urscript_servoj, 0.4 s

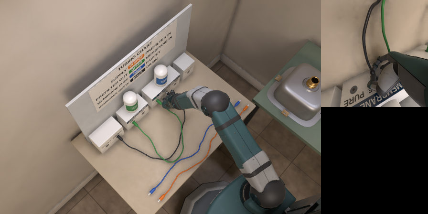R joints 6 66 89 -9 -126, 698 -98 826, 69 -56 -47, 1 65 -76, 3, tips 18 33 107, 23 56 110, 6 46 62. Torso joints 733. Camera 147 403 2287, 32 -26 -91, -62 -79 1
servoj([0.0963, 1.1468, 1.5576, -0.1517, -2.2000])
rq_move(248)
set_thumb([0.018, 0.033, 0.107])
set_index([0.023, 0.056, 0.110])
set_middle([0.006, 0.046, 0.062])
set_torso([0.733])

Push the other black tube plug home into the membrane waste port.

servoj([0.0969, 1.1518, 1.5496, -0.1532, -2.2012])
rq_move(255)
set_thumb([0.019, 0.048, 0.098])
set_index([0.023, 0.036, 0.096])
